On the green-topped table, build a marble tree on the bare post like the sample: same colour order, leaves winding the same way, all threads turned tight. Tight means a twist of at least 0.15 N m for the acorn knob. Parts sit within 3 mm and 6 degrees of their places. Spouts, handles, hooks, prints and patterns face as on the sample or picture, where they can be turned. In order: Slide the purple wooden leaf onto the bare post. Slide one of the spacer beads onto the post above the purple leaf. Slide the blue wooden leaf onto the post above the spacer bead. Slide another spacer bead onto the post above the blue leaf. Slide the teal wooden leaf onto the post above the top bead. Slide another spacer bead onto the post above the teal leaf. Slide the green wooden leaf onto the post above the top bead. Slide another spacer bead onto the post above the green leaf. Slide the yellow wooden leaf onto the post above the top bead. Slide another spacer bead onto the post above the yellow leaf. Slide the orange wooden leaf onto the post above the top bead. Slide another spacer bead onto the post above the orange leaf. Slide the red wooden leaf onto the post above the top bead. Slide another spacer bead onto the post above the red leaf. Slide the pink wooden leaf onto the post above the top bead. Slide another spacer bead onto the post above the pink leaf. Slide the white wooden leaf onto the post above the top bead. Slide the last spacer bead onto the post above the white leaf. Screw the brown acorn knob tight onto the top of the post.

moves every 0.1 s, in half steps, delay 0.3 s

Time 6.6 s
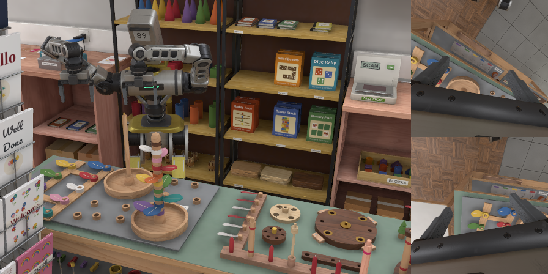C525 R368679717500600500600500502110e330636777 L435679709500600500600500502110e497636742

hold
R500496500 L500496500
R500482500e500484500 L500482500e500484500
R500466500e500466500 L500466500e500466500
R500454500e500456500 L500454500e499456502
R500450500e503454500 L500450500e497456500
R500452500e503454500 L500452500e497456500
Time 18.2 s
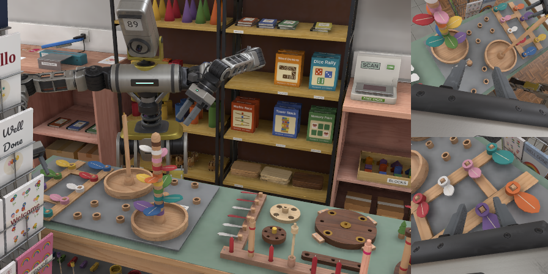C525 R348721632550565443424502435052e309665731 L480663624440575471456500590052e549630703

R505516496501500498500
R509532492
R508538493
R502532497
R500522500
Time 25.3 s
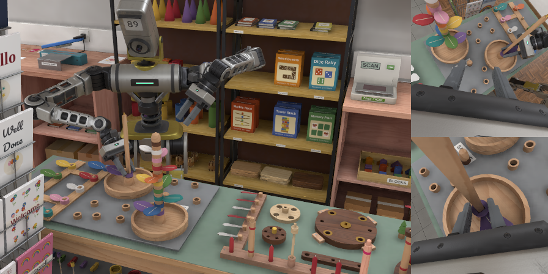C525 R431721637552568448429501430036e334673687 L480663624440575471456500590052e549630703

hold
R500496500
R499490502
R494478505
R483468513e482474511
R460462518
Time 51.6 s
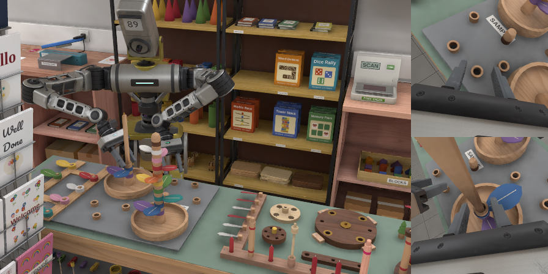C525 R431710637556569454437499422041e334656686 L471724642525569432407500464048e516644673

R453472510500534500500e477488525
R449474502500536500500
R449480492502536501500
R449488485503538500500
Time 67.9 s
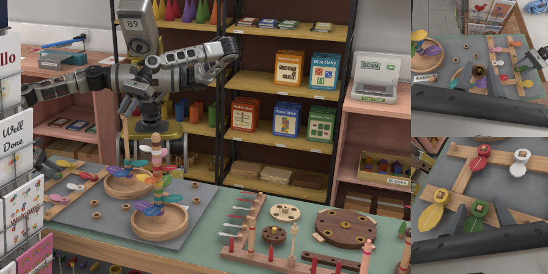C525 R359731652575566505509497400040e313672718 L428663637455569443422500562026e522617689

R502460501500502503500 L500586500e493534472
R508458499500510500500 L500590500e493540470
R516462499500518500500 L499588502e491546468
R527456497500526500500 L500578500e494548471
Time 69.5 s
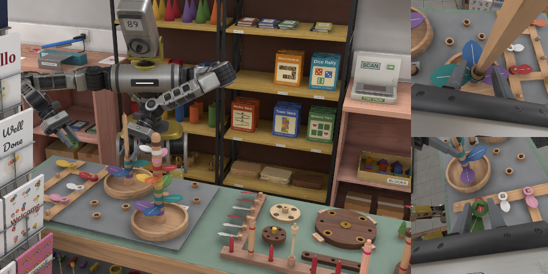C525 R380695649565569468456500410030e309663730 L428704636455569443422500562047e518636676

R544456495501530498500e510484463 L553470519500522500500e564470547
R545456493500530500500 L562480493500526500500e560474549
R545456496500530500500 L557490460501528498500e547488537
R545456496501528498500 L537498430500524500500e520510510
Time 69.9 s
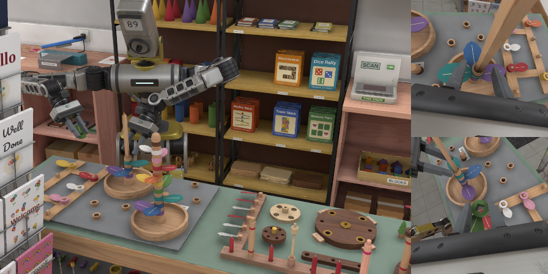C525 R389685648557569455438500421030e310661725 L431698639453569445424500565047e523633680

R547456497501528498500 L514504413499520502500e504542481
R550456497500528500500 L494514411500518500500e490568460
R551456498500528500500 L481520411498516499500e473572453
R553456499500528500500 L470532416498514499500e456568452
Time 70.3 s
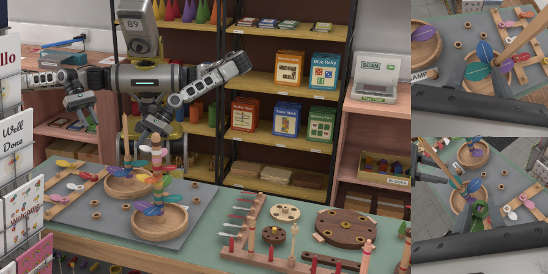C525 R398677647547569445424500435030e314657714 L442696634444569454436500577047e533630687

R552456501501528498500 L464544424498514499500
R552456501501528498500 L463560438500512500500
R550458500500528500500 L468574452500510500500
R544466500500526500500 L475580467498508499500
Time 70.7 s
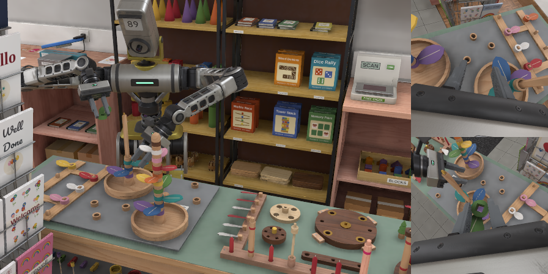C525 R410666647533569436411499454030e324648698 L439700613438569462447500585047e528645678

R536476499500524500500 L482576477498506499500
R521486498500518500500 L488560486498504499500
R511492498500512500500 L493542490
R504496498498506499500 L496520495
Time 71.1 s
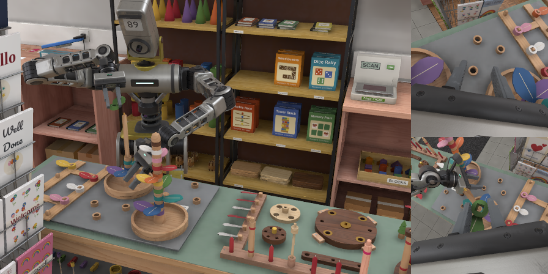C525 R419658647521569431404500470030e339637687 L434712602435569466453499588047e517661671

hold
R500502500500500500500 L500500500
hold
hold
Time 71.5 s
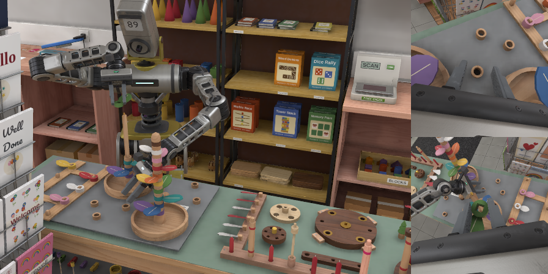C525 R424655646513569428402500483030e346633684 L431724599435569468456500590047e513668670

hold
R512504477 L494516498502502501500
R527506453e526498485 L488532496
R531508448 L491540496
R524506461499500502500 L495532496500500500500
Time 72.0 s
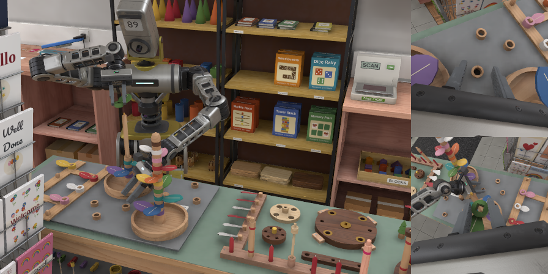C525 R424655646513569428402500483030e346633684 L431724599435569467455501590047e513668670

R513512479 L498524499
R503518492 L499514502500500500460
R500522500 L500506500500500500460
R500526500 L500502500500500500460
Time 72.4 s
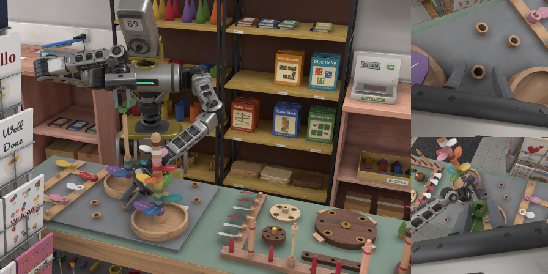C525 R429656638512569429401500483030e352633681 L430730598434569469456499590047e509674670

R500536500 L500500500500500500490
R500548500 L500500500500500500490
R500562500 L500494500500500500490
R500578500 L500486500
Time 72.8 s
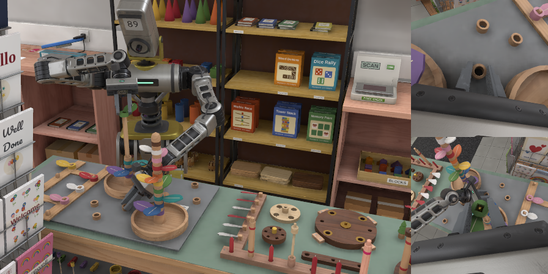C525 R430661636512569428401499483030e352635680 L430733598434569469456499590026e509675670

R500592500 L500472500
R500600500 L500458500
R499594502e499544492 L500446500
R499580502e499534494 L499438502
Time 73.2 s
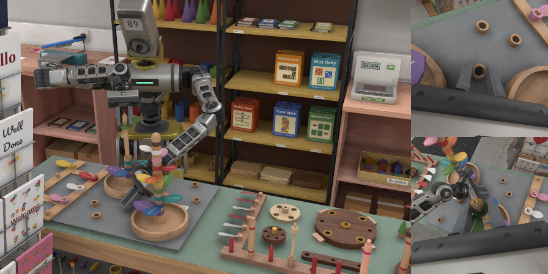C525 R430674636512569428401499483030e351642678 L430731598434569469456499590026e509674670

R500560500 L498430503501498498500
R500544500 L494426505
R500526500 L492424504500498500500
R500516500500500500522 L491426506
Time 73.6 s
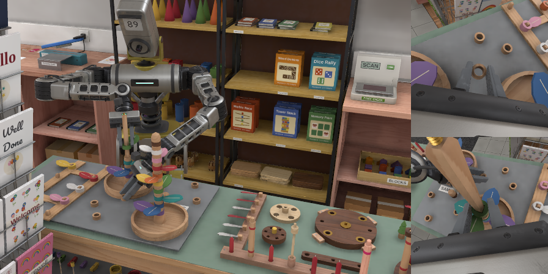C525 R430694636512569428401499483030e351651676 L429721598434569469456499590026e511667669

L490424507
L488426509500498500500
R500496500 L486426509e495450506
R499490502 L485426511500498500500
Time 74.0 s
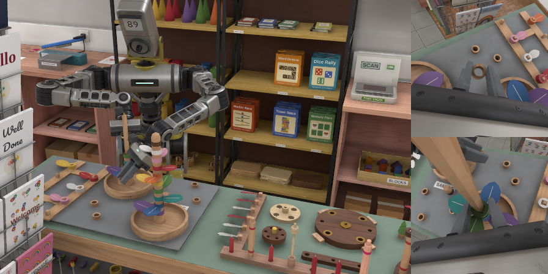C525 R430700636512569428401499483033e351655675 L428706599435569468455500589026e512657670

R498478509 L483428513500498500500
R497470518500496500500 L481430516500498500500
R494474518500486500500 L481430519500498500500
R493484517500474500500 L481430523500498500500
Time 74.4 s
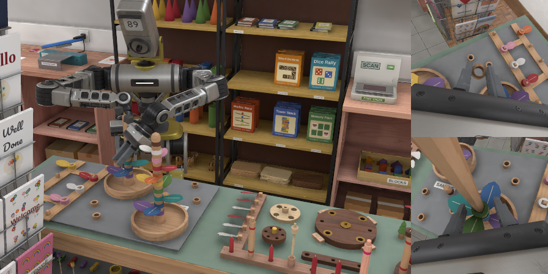C525 R430700636512569428401499483052e351655675 L425688602436569467454500589026e512647671

R485488517500466500500 L481432529500498500500
R480488520500462500500 L482436534500496500500
R473490523500462500500e428498554 L485440544
R465492524500460500500e427498565 L492448551500498500500
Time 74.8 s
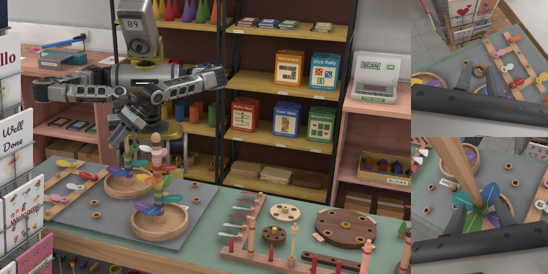C525 R428695640519569430404499473052e346653678 L421673606436569466452500588026e510638673

R457496525500460500500 L502458558
R453500527500462500500 L508468563502498501500
R447502528500462500500 L514478562
R443506527500460500500 L517488557e532472531
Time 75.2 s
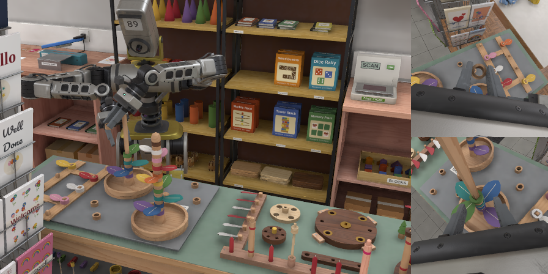C525 R423693644538569438415499447052e330653690 L418660615437569464450500587026e511629677

R435514527499460502500 L515496543500500500500e525478526
R433520527499460502500 L510498530e518488516
R430528531500460500500 L505500514
R429532532500462500500
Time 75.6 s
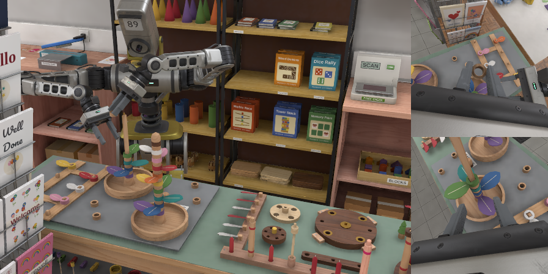C525 R411693651554569452434500425052e316656708 L421655628437569463449499586026e518622683

R428536534500462500500
R429540532500460500500
R429546532500460500500
R429550532499460502500
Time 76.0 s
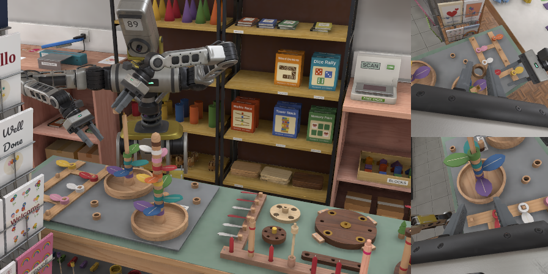C525 R396699657566568468457499410052e310660726 L422655632437569463449499586026e521620686

R431552533499460502500
R435552534500462500500
R445550531500464500500
R454546526500468500500
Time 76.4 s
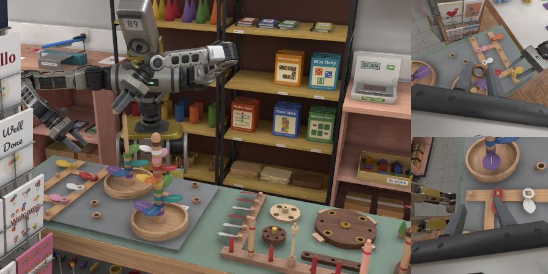C525 R381708664572568488484499401052e308662734 L422655632437569463449499586026e521620685

R470534517499476502500
R485522511499484502500
R494512505500490500500 L502500501
hold
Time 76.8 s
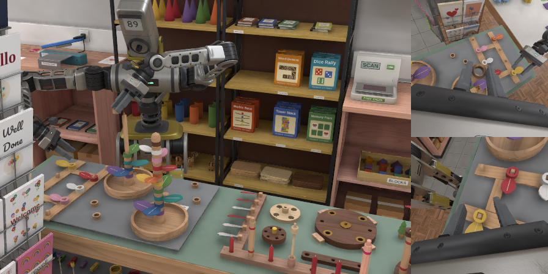C525 R368719670573568507510499401052e308663733 L422655632437569463449499586026e521620686

R501500498
hold
hold
hold
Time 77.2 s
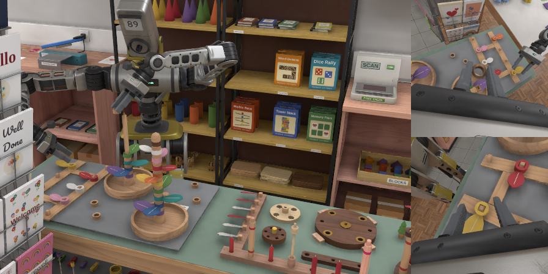C525 R366722672572568513519499402052e309664731 L422655632437569463449499586026e521620686

R507516500498500499500 L519506519500498500500
R512532501497500498500 L536514536
R512536504 L529518529500498500500
R504532501 L510520510
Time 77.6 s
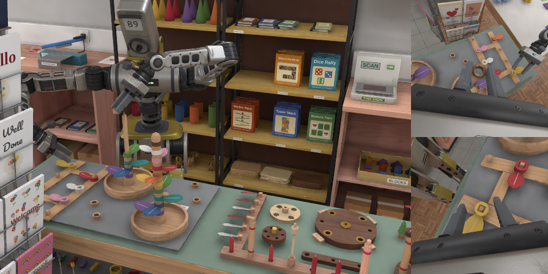C525 R366722671572568513519498402052e309664731 L423655632437569463449499586026e521620686

R500524500 L500524500
R500514500501500498460 L500528500
R500506500500500500460 L502532501
R498504499500500500466 L498546499
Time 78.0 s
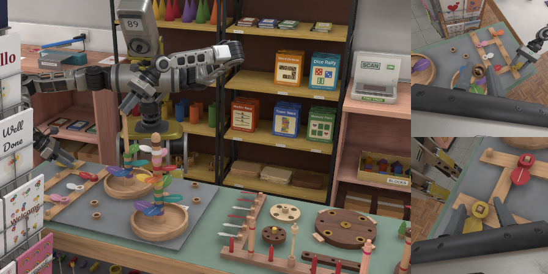C525 R368729672573567512519497402052e309665730 L427659637438569462448499585026e527620689

L498560499
R498502499 L498572499
R498498499501502506500 L500584500e489510487
R498490499502502507500 L500590500
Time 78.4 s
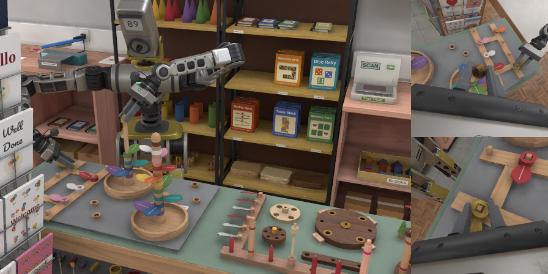C525 R368730672574567512519497402030e309666729 L428667637438569462448499585026e527622688

R500472500504500505500 L500584500
R501456498 L499572502
R513444489500498500500 L499554502
R523438482 L500540500
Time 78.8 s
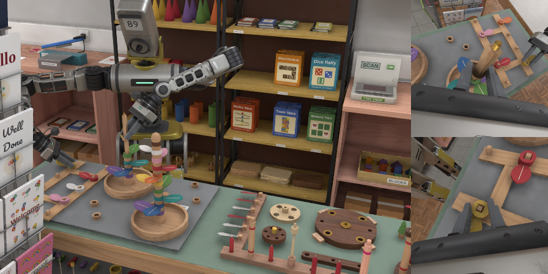C525 R368729672572569513518499402030e309665729 L428685637438569462448499585026e525625685

R533434475500498500500 L500526500
R538432468500498500500e505486466 L500514500501500498522
R539430467500498500500e507482460 L500506500
R539430467500498500500e512484459
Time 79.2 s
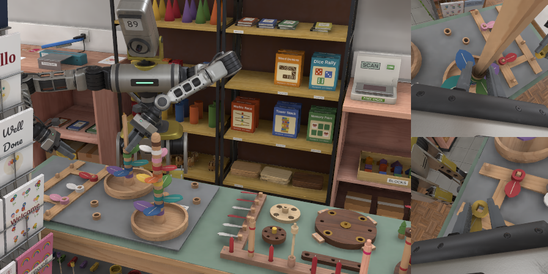C525 R371717669571569514519500402030e309664729 L428696637438569462448499585026e523628682

R541432468e514484458 L500496500e499500502
R541432468e516480455 L502490501e500492507
R541432468498498499500 L509478504e508484516
R544434468 L518470509500502500500
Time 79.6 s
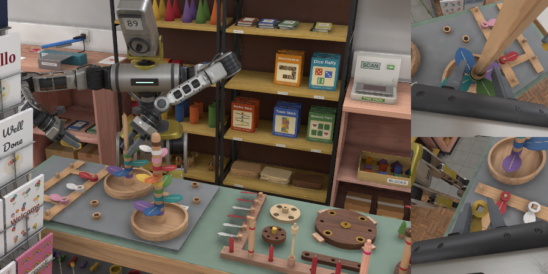C525 R380702662570570515521500402030e311661721 L427698637438570463448499585048e522629681

R548434468500498500500 L541478508499508502500
R550436470 L565494506500516500500
R551438468501498498500 L580512499500522500500
R551440468 L582528493500524500500
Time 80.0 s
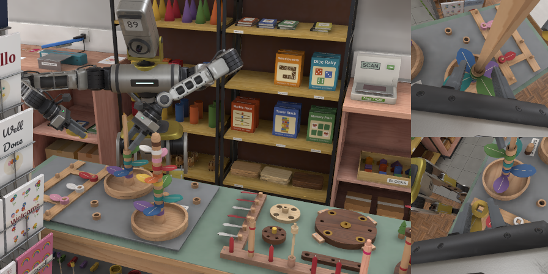C525 R389687655570569515522499402030e315657711 L430693638438569463449500586048e525627684

R553440469 L573548485498522499500
R554440468e543464455 L561564481498522499500
R554442468498498499500e548462456 L547578477498520499500
R554444468 L538584476500518500500
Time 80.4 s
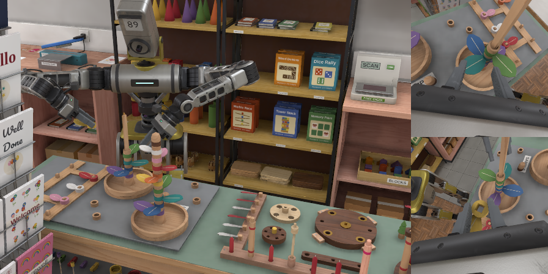C525 R400674648570569517523500403030e322651700 L447696638433569473462499593048e542640689

R550448472500498500500 L528580479500514500500
R546456474 L520572483497510500500
R537468483 L511556488497508500500
R527480487 L508538493
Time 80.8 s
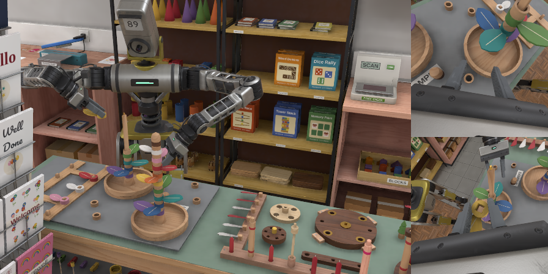C525 R412661642570569518524500403030e332644690 L457713633430569483475499597048e547655690

R512490494 L502518497
hold
R500500500
hold
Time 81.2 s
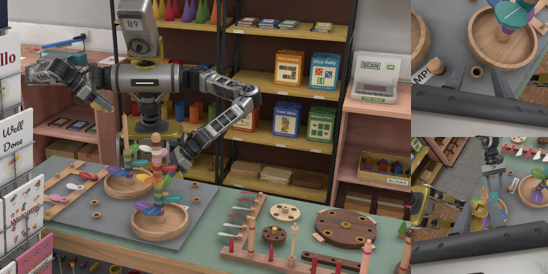C525 R418655638570569518525500403030e341640685 L459723631429569486480500598048e546664689

R504502501500498500500 L498502499
R529504501 L493516500501502498500
R552506501 L488532499
R559508501 L492536497
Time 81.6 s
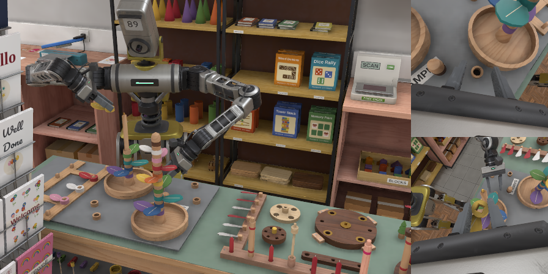C525 R419655638570569518525500403030e341640684 L459724631429569485480500598048e546664689

R549508501498500499500 L497532500
R526512502 L499522502
R509518502 L500514500500500500460
R500522500 L500506497500500500460
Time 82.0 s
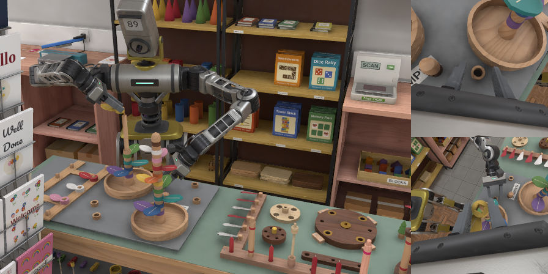C525 R429656638570569519526500403030e346639682 L457730630429569486481500598048e544667687

R498526499e494504501 L500502500500500500460
R498532499 L500500500500500500490
R502542501 L500500500500500500490
R500552500 L500496500500500500490
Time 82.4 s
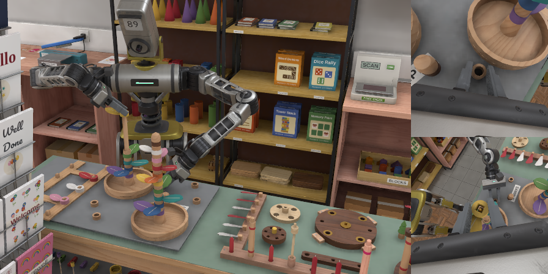C525 R431660638570569518526499403030e346641681 L457733630429569486481500598026e543669686

R500564500 L500486500
R500578500 L500470500
R500582500 L500456500e504468501
R500576500 L500446503e506460502
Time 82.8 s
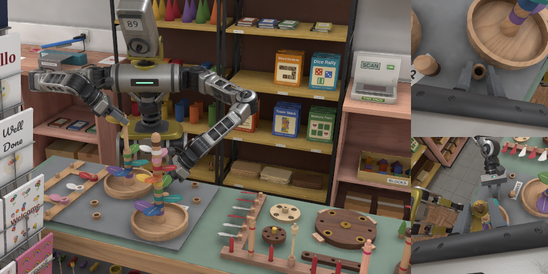C525 R431670638570569518526499403030e345644681 L457732630429569486481500598026e543669686

R500566500e497524498 L499438504500498500500e510464507
R500550500 L497430508
R500534500 L497424508500496500500
R500524500 L496424509500496500500
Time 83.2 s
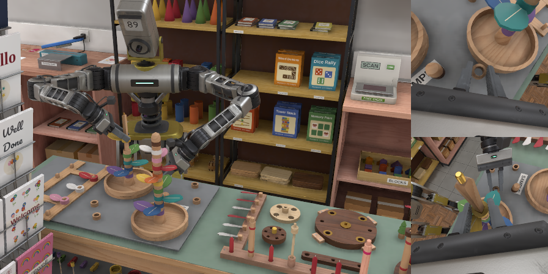C525 R431686638570569518526499403030e342652680 L457722631429569486481500598026e544663687

R500514500500500500522 L494424508500494500500
L491426508500492500500
L486426509500492500500
R500496500 L480426507500492500500
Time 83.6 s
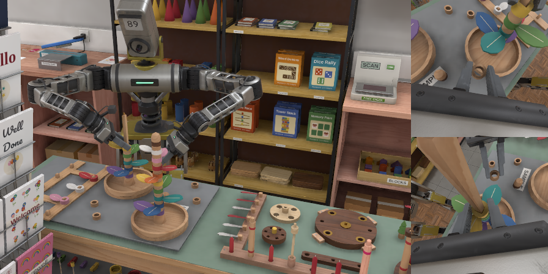C525 R431693638570569518526499403030e342655680 L456706632430569484477500597026e546655690

R498490499 L475428507500492500500e487456501
R492478497 L474428508500494500500e486454502
R481468496 L475428507500496500500e484458501
R461464489500512500500 L474428505502496501500e483462500
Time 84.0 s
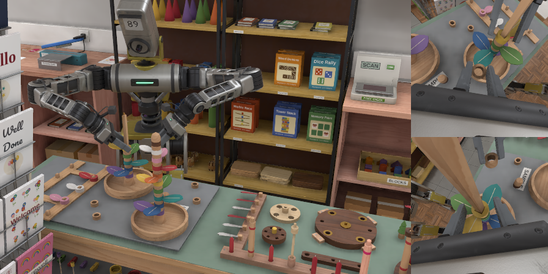C525 R431693638570569518526499403052e342656680 L453690634431569479471500596026e547647691

R440470481500524500500 L474428505502496501500
R425480477501532498500 L472428507499496502500
R417488474501534498500 L474428508
R413498473501536498500e449498549 L475434507500496500500
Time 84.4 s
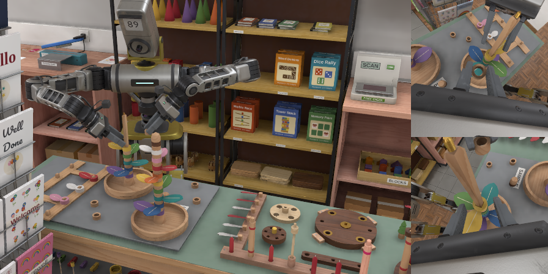C525 R425687636571569514520499402052e339653682 L448675635432569477468499595026e543638692

R411506472501536498500e454498548 L476444505
R410514474501534498500 L480458503500498500500
R411522472500534500500 L485474504
R413528473500534500500 L492488501
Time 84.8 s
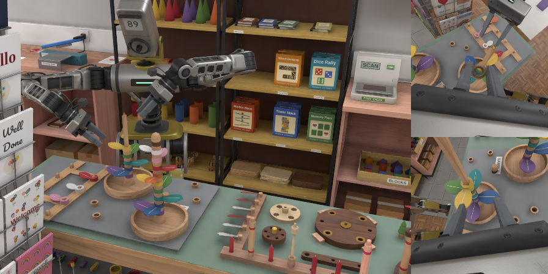C525 R407685631573568495494500400052e328653692 L442660637432569475465500594026e539630692

R412532475501534498500
R412536475501534498500
R413542476500534500500
R415546477500534500500
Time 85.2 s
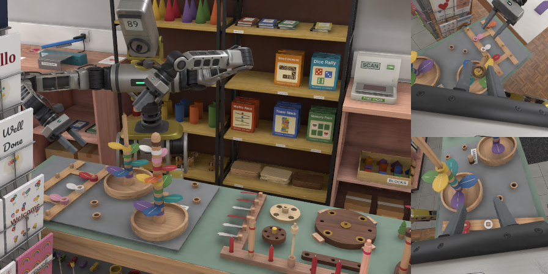C525 R388690625571567477469500405052e320655702 L439655638432569475465500594026e536627691

R415548477501534498500 L500500500
R415552477501534498500
R418556480500534500500
R420558481500534500500e491508518
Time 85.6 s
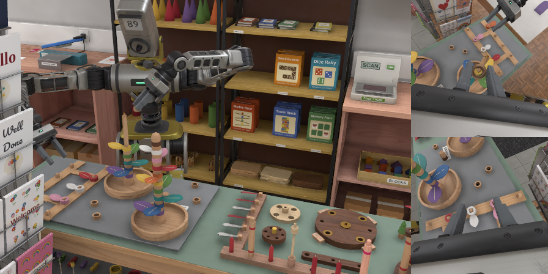C525 R369699620563567460446501416052e315658710 L440655638432569475465500594026e536627691

R423558480498532499500e494510511
R429554482498530499500e497510508
R439550485500528500500
R459538488500522500500
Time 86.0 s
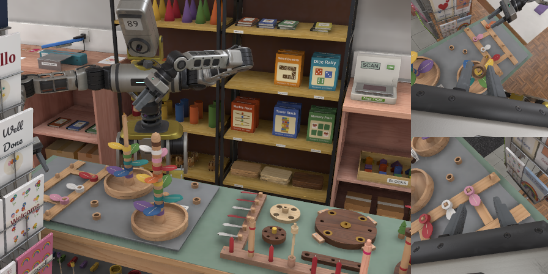C525 R352711615552566446427502432052e313661715 L439655638432569475465500594026e536626691

R476526492500516500500
R490514497
R496504499
hold
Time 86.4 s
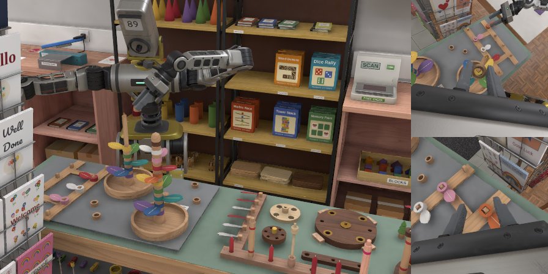C525 R341720613542566438416502445052e313664716 L439655638432569475465500594026e536627691

hold
R505516494 L473504500500498500500
R508532489501502498500 L446508500
R504538491 L440508498500498500500
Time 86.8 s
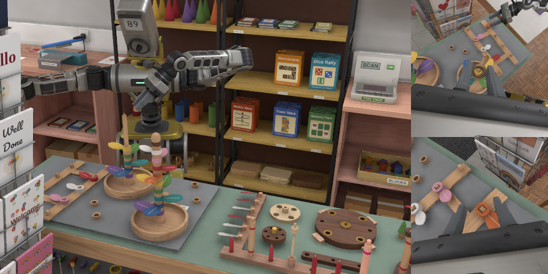C525 R339722612540566436414502448052e313664716 L439655638432569475465500594026e536627691

R501532496 L452508497
R501522498 L476512499
R500514500500500500460 L492518501
R500506500500500500460 L499522502
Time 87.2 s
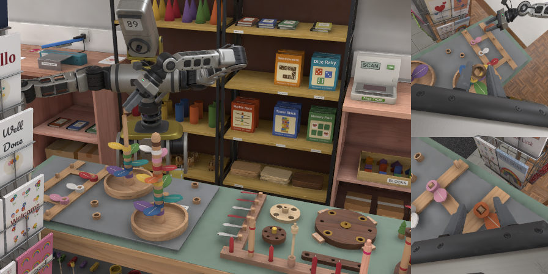C525 R340728610540566436414503449052e314666713 L429656637433569474464500593026e530624688

R500502500500500500466 L500524500
L501530498e501504498
R500500500 L500546500e500506497
R502496501501500506500 L500550500
